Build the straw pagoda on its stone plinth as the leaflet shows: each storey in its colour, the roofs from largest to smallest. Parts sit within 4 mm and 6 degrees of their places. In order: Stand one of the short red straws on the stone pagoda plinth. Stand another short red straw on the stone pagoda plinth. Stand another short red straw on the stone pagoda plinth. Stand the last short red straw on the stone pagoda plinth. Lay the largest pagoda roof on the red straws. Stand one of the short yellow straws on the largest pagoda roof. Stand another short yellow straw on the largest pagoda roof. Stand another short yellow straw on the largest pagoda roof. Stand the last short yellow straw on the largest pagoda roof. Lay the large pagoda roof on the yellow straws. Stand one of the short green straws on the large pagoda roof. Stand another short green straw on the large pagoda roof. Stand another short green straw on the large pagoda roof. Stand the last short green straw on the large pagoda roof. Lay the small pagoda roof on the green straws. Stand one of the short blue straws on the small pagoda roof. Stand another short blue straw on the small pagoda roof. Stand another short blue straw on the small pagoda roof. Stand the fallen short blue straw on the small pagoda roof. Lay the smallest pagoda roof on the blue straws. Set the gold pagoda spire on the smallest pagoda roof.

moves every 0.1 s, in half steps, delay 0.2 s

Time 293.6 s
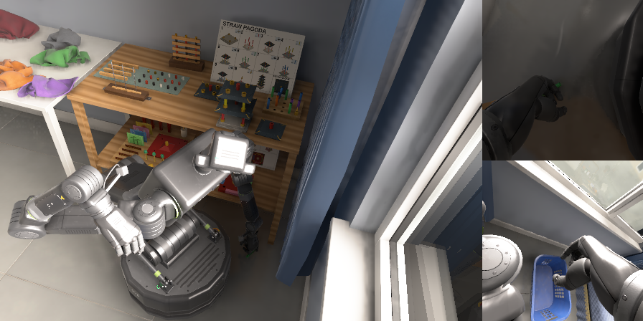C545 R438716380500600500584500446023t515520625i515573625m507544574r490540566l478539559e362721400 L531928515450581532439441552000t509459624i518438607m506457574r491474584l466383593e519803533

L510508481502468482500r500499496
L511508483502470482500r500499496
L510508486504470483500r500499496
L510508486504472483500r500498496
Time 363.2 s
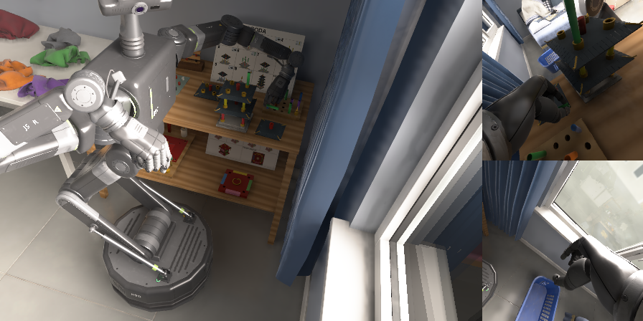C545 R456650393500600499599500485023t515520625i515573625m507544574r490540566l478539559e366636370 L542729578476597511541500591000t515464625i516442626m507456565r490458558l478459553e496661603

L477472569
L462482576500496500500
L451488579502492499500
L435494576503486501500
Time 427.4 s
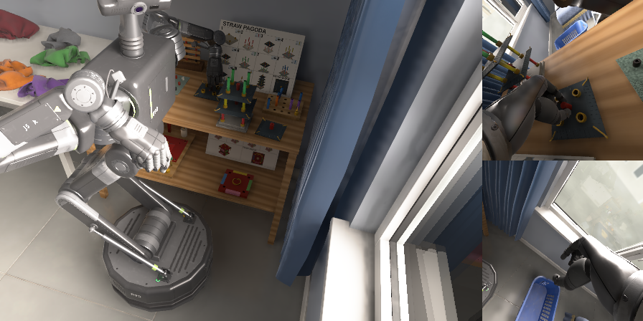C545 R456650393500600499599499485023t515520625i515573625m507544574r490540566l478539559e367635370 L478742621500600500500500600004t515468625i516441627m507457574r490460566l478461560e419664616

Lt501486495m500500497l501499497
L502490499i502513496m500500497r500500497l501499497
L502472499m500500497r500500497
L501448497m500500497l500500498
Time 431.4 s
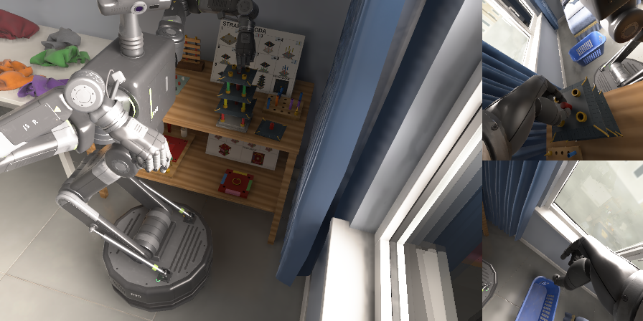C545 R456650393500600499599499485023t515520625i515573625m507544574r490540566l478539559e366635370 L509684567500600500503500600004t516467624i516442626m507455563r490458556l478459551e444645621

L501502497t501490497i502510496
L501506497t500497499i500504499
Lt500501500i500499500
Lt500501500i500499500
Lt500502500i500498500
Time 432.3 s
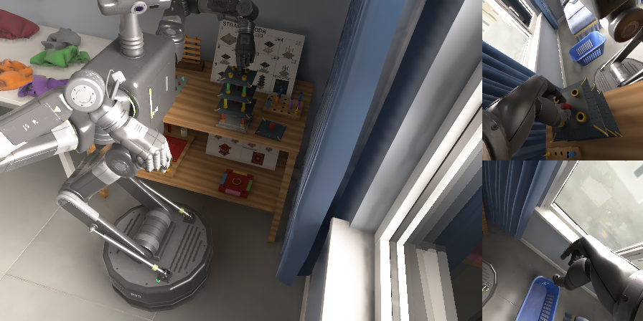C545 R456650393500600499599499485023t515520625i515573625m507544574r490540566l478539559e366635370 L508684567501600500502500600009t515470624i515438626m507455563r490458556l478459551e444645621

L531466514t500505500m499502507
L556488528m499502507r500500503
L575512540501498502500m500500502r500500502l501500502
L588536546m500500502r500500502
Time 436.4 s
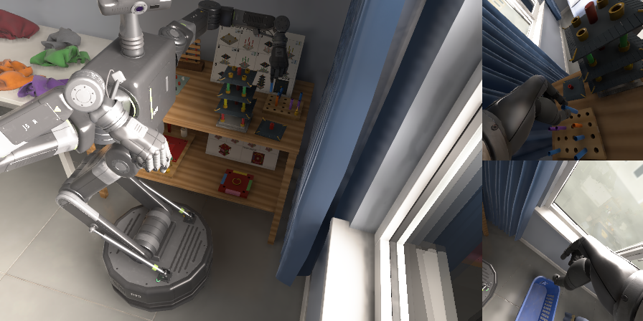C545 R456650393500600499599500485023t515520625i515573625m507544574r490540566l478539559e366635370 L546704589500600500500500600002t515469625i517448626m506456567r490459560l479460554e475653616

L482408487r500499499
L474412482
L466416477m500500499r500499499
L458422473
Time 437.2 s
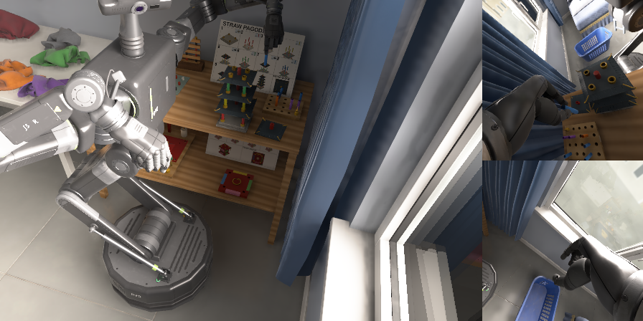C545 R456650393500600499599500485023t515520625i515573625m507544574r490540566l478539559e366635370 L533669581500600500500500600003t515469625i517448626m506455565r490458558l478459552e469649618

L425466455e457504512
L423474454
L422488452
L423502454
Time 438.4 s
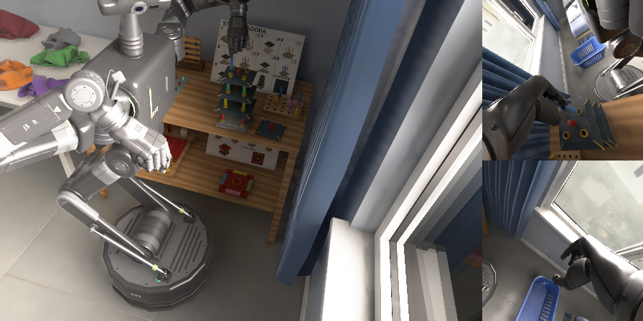C545 R456650393500600499599500485023t515520625i515573625m507544574r490540566l478539559e366635370 L500667562500600500500500600003t515469625i517448626m506455565r490458558l478459552e444649622

L504506494499500503500
L505512490500500506500
L503516492
L503516497
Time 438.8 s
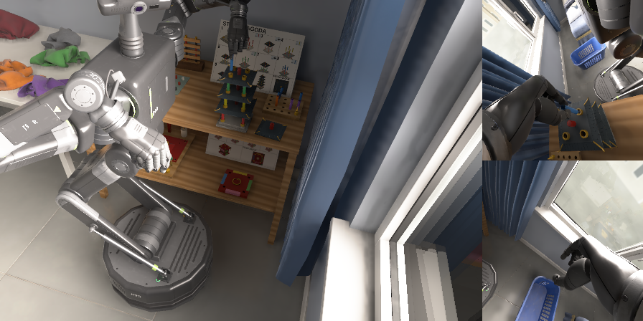C545 R456650393500600499599499485023t515520625i515573625m507544574r490540566l478539559e366635370 L500668562499600500500500600003t515469625i517448626m506455565r490458558l478459552e444649622

L502514499
L502512499
L502510499
L502510499
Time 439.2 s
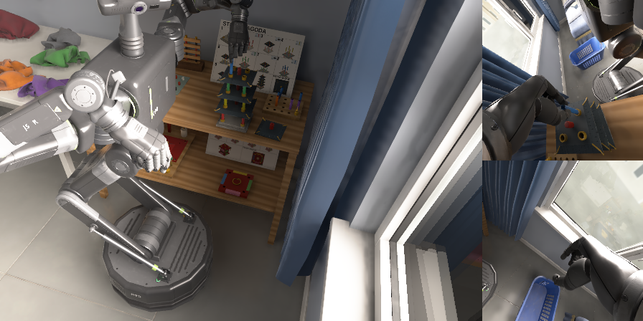C545 R456650393500600499599499485023t515520625i515573625m507544574r490540566l478539559e366635370 L500671561497600500500500600003t515469625i517448626m506455565r490458558l478459552e444648622

hold
hold
hold
L502504499t502491498i500504499
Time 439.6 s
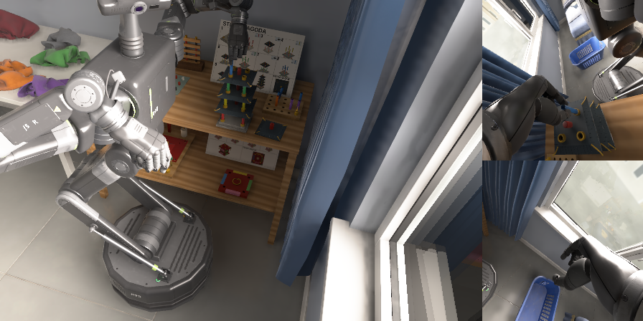C545 R456650393500600499599499485023t515520625i515573625m507544574r490540566l478539559e366635370 L500673561497600500500500600003t515469625i517448626m506455565r490458558l478459552e443648622

L502510499t501497500i500501500
L503510497t500501500i500499500
L504502499
L502484499t500502499i500499500
L504466500t500502500i500496501
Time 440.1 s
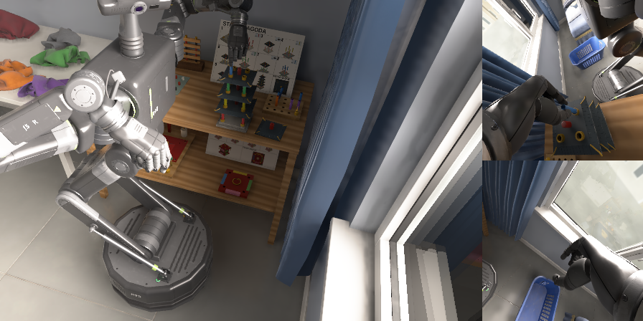C545 R456650393500600499599499485023t515520625i515573625m507544574r490540566l478539559e366635370 L500675561497600500500500600004t515470625i516447626m506455565r490458558l478459552e442648622

L512454504500498500500t500504500i499490501m500500502r500501501l500500501
L522456513t500508499i498479499m500501505r500500503l501502503
L542470527500496500500t500512499m500501507r500500504
L560490541500496500500t500507499i499485498m500500502r500500504l501502503
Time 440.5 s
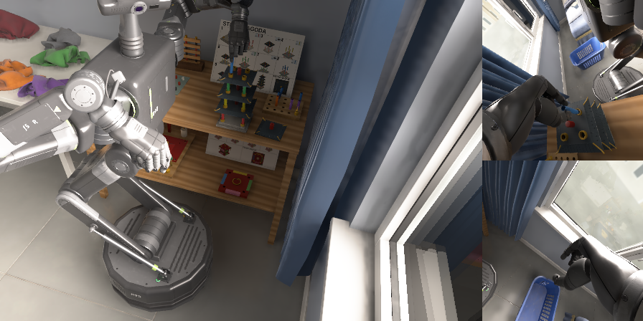C545 R456650393500600499599499485023t515520625i515573625m507544574r490540566l478539559e366635370 L501669562497600500500500600008t515474625i517447626m506455565r490458558l478459552e445648622

L575514551500494500500t500502500i499494500m500500502r500500503l501501503
L583532556500492500500t500497500m500500502l500500502
L585544556502492499500t500496500m500500502r500500502l500500502
L583552554502492499500m500500502
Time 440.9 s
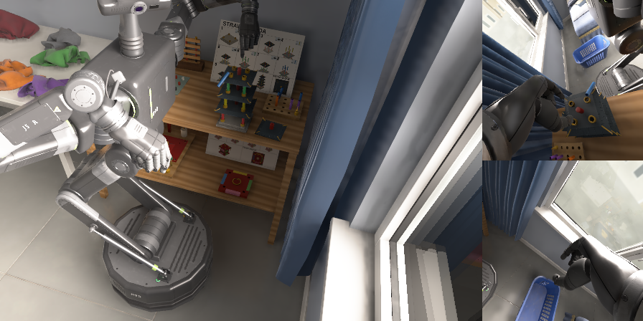C545 R456651393500600499599499485023t515520625i515573625m507544574r490540566l478539559e366635370 L512666569497600499497501600027t515483624i515426625m506456570r490458562l479461556e452648621

L580558553501492497500m500500502l500500502
L575562551501490497500m500500502r500501501
L572566550501490497500
L572570548501490497500r500501501
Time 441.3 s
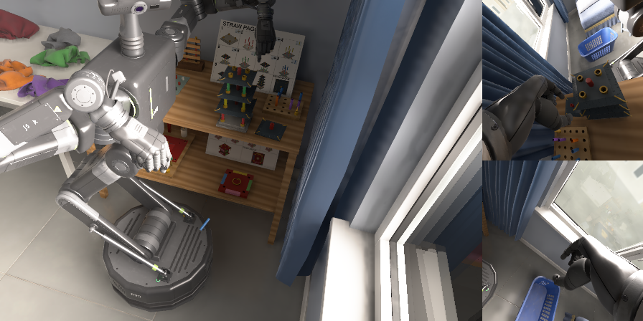C545 R456650393500600499599499485023t515520625i515573625m507544574r490540566l478539559e366635370 L529677581497600499491501600023t515479624i515426626m506457573r490458564l479461558e460648620

L571574546501490497500r500501501
L566578544501490497500
L562584539501492497500
L556586536503492497500
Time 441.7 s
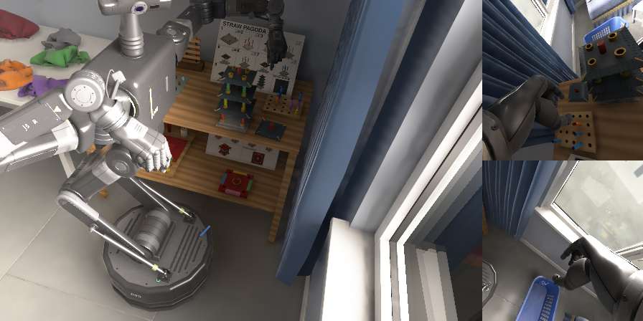C545 R456650393500600499599499485023t515520625i515573625m507544574r490540566l478539559e366635370 L543691592498600499483501599023t515479624i515426626m506457574r490459565l478461559e468650618

L548590531504492499500
L540590526502492499500
L528580517e532518482
L519566510501496497500
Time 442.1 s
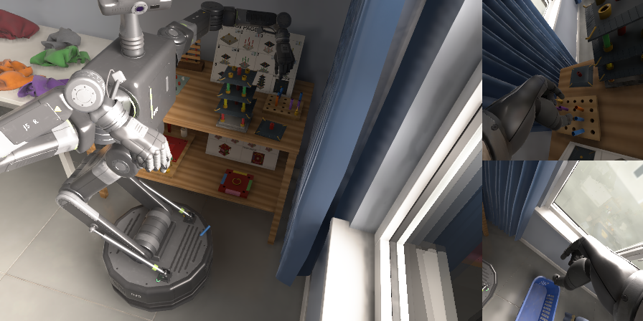C545 R456650393500600499599499485023t515520625i515573625m507544574r490540566l478539559e366635370 L555709600499600500477500597023t515479624i515427626m506457574r490460566l478461559e479654615

L510546503
L502532499
L502514499
hold
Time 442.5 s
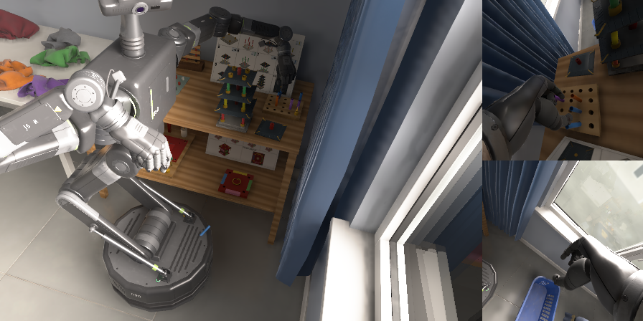C545 R456650393500600499599499485023t515520625i515573625m507544574r490540566l478539559e366636370 L559724603500600500475500597023t515479624i515427626m506457574r490460566l478461559e484658611

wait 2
L501498497
L501502497t500498500i500505499
L501518497t500495500i500508499
L501534497500498500500
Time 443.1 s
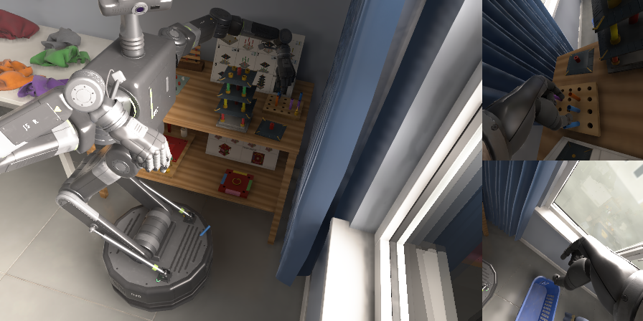C545 R456650393500600499599499485023t515520625i515573625m507544574r490540566l478539559e366636370 L559726603500600500475500597023t515479624i515427626m506457574r490460566l478461559e485659611

L501534497t500496500i500505500
L502524499t500496500i500504500
L502512499t500496500i501504500
Lt500496500i501505500
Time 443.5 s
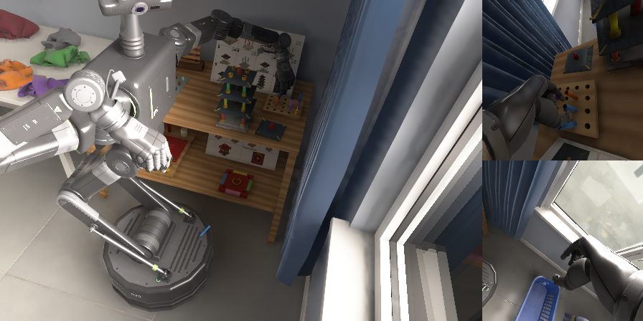C545 R456650393500600499599500485023t515520625i515573625m507544574r490540566l478539559e366636370 L559732603500600500474500597014t515475624i515434625m506457574r490460566l478461559e486660610

Lt500496500
Lt500496500i500504500
Lt500496500i500504500
Lt500496500i500504500
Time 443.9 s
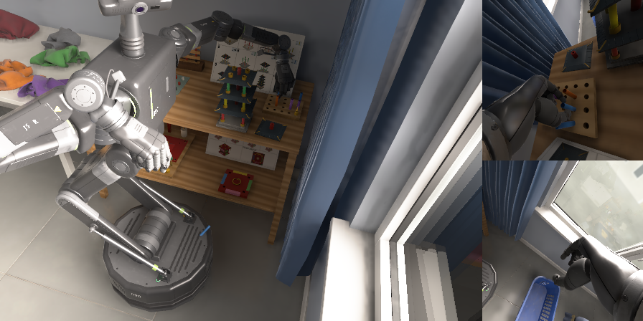C545 R456650393500600499599499485023t515520625i515573625m507544574r490540566l478539559e366636370 L559733603501600500474500596007t515470624i516439625m506457574r490460566l478461559e486661610

Lt500496500i501505500
L502490499t500499499i500502499
L502474499t500495498i501506498m500500499r500500499l501499499
L501450497t500493497i501506497m500500497r500500497l501500497
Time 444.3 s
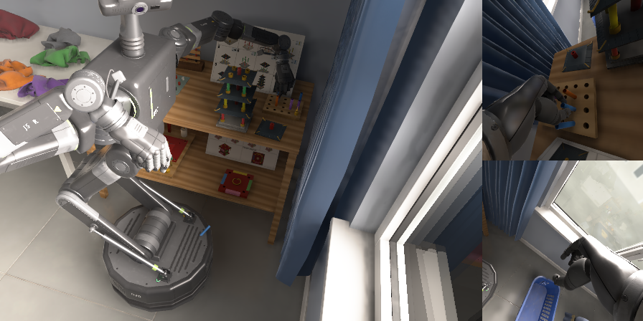C545 R456650393500600499599499485023t515520625i515573625m507544574r490540566l478539559e366636370 L559733603501600500474500596002t515467625i516442626m506457574r490460566l478461559e486661610

L499430496t501492498i501506498l501500497
L493416494m500500497r500500497l500500497
L486412492m500500497r500500497l500500498
L481414488t501494499m500500497l500499498
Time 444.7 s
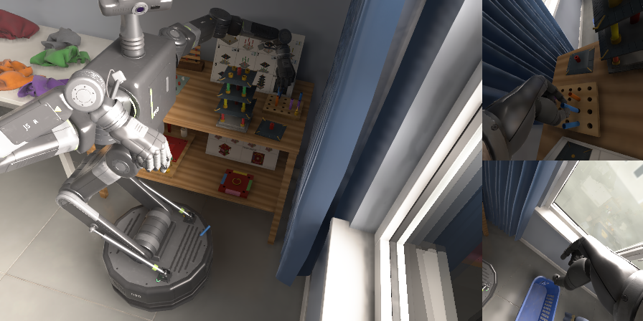C545 R456650393500600499599500485023t515520625i515573625m507544574r490540566l478539559e366636370 L559724603501600500474500597001t515466624i516443625m506456572r490460563l479461557e484658612

L475414486m500500497r500500497l501499498
L470416482
L464420479m500500497r500499498l500499498
L459424477
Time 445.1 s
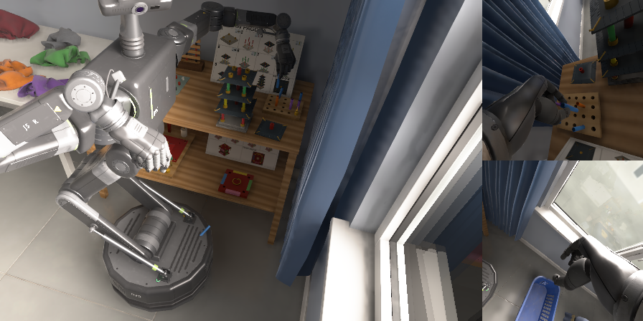C545 R456650393500600499599500485023t515520625i515573625m507544574r490540566l478539559e366636370 L555706601501600500474500596001t515466624i516443625m506456568r490460560l479460554e477653615

L455426476
L450430474m500499499r499499499
L449434472
L444438470
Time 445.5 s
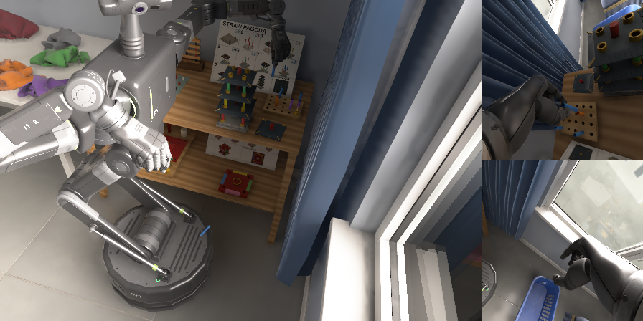C545 R456650393500600499599500485023t515520625i515573625m507544574r490540566l478539559e366636370 L546690597501600500474500596001t515466624i516443625m507456565r490459558l479459552e467650619

L441440469e457500510
L439442468
L439448468
L433454465
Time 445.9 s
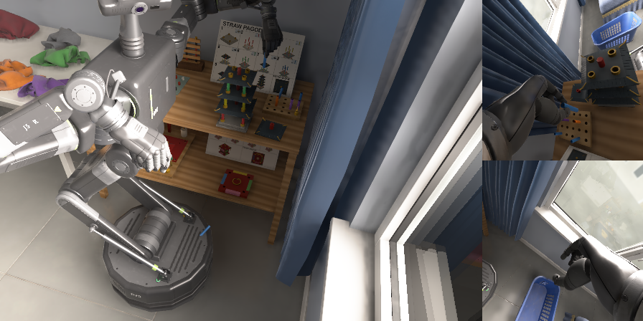C545 R456650393500600499599500485023t515520625i515573625m507544574r490540566l478539559e366636370 L534677591501600500474500596002t515466624i516443625m507455565r490458558l478459552e458648621

L433458463
L430462462
L428470463
L434484467
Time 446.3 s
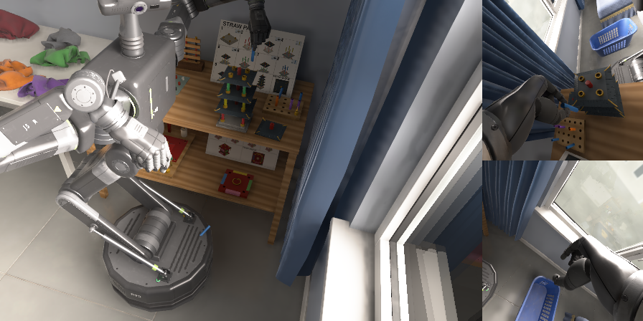C545 R456650393500600499599500485023t515520625i515573625m507544574r490540566l478539559e366635370 L520667584501600500474500596002t515466624i516443625m507455565r490458558l478459552e448648622

L444498472498502501500
L464512479
L482520487
L496518495
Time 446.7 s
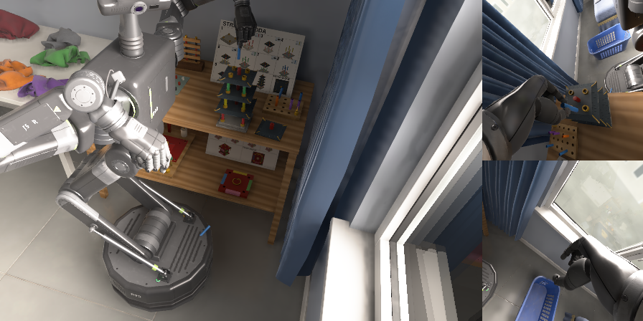C545 R456650393500600499599499485023t515520625i515573625m507544574r490540566l478539559e366635370 L506664577501600500474500597002t515466624i516443625m507455565r490458558l478459552e438649621

hold
hold
hold
L504510499
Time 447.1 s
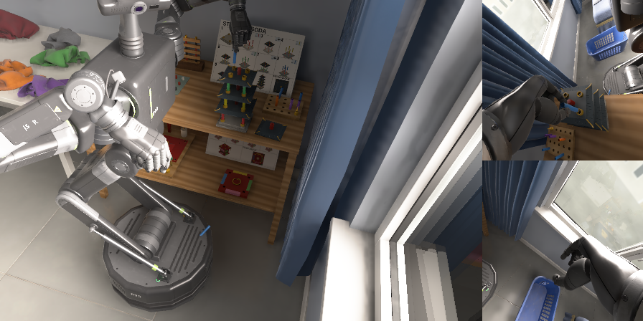C545 R456650393500600499599500485023t515520625i515573625m507544574r490540566l478539559e366635370 L503667576501600500474501597002t515466624i516443625m507455565r490458558l478459552e434649621

L504522500
L504524500
L502518499
L501514497
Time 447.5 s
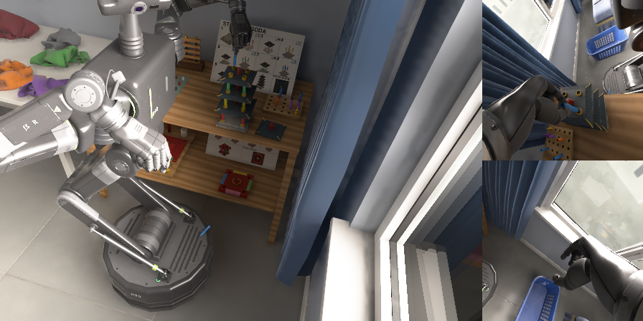C545 R456650393500600499599500485023t515520625i515573625m507544574r490540566l478539559e366635370 L504670576501600500474501597002t515466624i516443625m507455565r490458558l478459552e433649621

L501512497
L502508499
hold
hold
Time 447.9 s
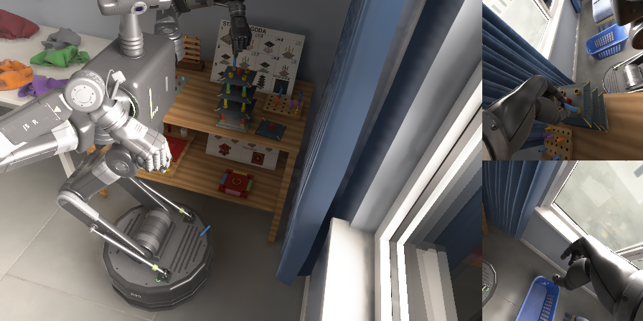C545 R456650393500600499599499485023t515520625i515573625m507544574r490540566l478539559e366635370 L504673576501600500475501597002t515466624i516443625m507455565r490458558l478459552e432649621

hold
L504504499t501495499i500504499
L504508499t500499500i500501500e494508500
L501508497t500501500i500499500
L501502497t500502500
